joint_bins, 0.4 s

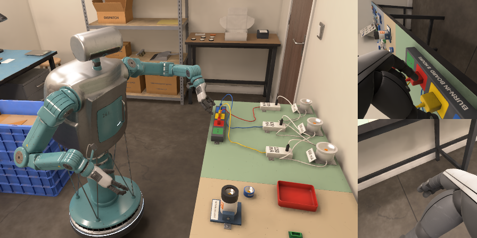R joints -23 19 21 144 47 -66 50, 358 -241 747, 15 72 -68, 87 -43 -26, 96, tips 15 -12 123, 21 106 124, 4 106 125. L joints 53 67 -33 114 74 -54 -58, 586 318 880, 64 22 -74, -22 97 10, 46, tips 15 -6 124, 15 -90 126, 6 -44 74. Torso joints 174. Base. Camera 1024 -959 1591, -39 77 -50, 90 43 -3

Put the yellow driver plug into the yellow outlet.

128 128 128 128 128 128 128 255 128 128 128 128 128 128 128 128 128 141 154 147 168 149 107 160 120 128 128 128 128 128 128 128 128 128 128 128 128 128
